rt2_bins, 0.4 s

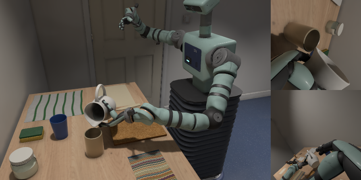R 437 -123 428, -24 91 -32, 97 26 0, 81, tips 13 -10 103, 18 89 104, 3 90 105. L 684 292 161, 73 -56 40, -49 -2 87, 81, tips 12 10 103, 18 -86 105, 3 -88 105. Camera 731 1022 624, -24 -86 -45, -96 27 0

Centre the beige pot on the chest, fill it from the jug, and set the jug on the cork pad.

0 128 128 128 128 128 128 0 128 128 128 128 128 128 128 128 128 129 130 130 116 133 128 36 128 128 128 128 128 128 128 128 128
